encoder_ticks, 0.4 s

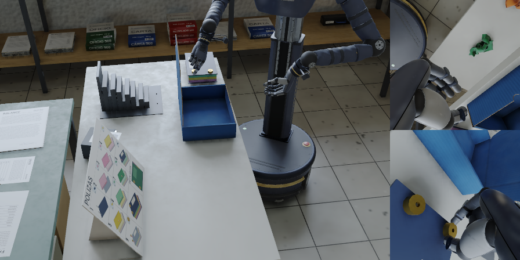R joints -43 26 8 130 8 -46 -13, 312 -347 869, 16 -39 -91, 93 38 0, 10, tips 14 30 124, 15 65 125, 6 45 62, -10 43 56, -22 41 51. L joints 8 42 -47 118 48 -52 157, 389 41 905, 33 -92 -21, 7 -20 98, 24, tips 15 -28 124, 21 -66 125, 4 -66 125, -12 -67 122, -28 -69 109. Torso joints 816. Base. Camera 2096 474 2046, -71 -33 -62, -41 91 -2
1562,2339,2145,3531,2138,1520,1898,10,14,30,124,15,65,125,6,45,62,-10,43,56,-22,41,51,2141,2523,1514,3388,2599,1460,3833,24,15,-28,124,21,-66,125,4,-66,125,-12,-67,122,-28,-69,109,816,0,0,2048

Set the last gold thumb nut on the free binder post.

1630,2174,2133,3541,1948,1402,1995,0,16,45,119,17,49,121,6,44,63,-10,43,56,-21,41,51,2142,2523,1514,3391,2598,1457,3836,24,15,-27,124,21,-66,125,4,-66,125,-12,-67,122,-28,-69,109,814,0,0,2048
